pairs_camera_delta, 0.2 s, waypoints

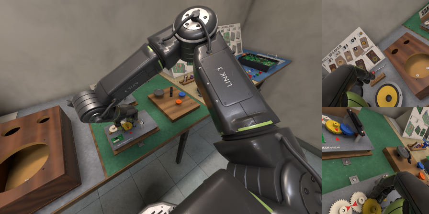R -142 75 491, 2 75 67, 34 -63 70, 35, tips 16 20 124, 24 70 125, 7 70 125, -10 43 56, -22 42 51. L -414 112 -5, 0 74 67, 55 56 -62, 96, tips 15 12 123, 21 -106 124, 4 -106 125, -13 -107 122, -28 -104 102. Base. Head -33 42. Camera 433, 0 -74 -67

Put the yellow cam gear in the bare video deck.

R: position x=+0 y=+0 z=+0 grip=+3 thumb thumb_x=+0 thumb_y=-2 thumb_z=+0 index index_x=+0 index_y=+2 index_z=+0 middle middle_x=+0 middle_y=+2 middle_z=+0 ring ring_x=+0 ring_y=+0 ring_z=+0 little little_x=+1 little_y=+0 little_z=+1 | L: position x=+0 y=+0 z=+0 | base forward=+0 left=+0 turn_left=+0.0 | head pan=+0.2 tilt=+0.0
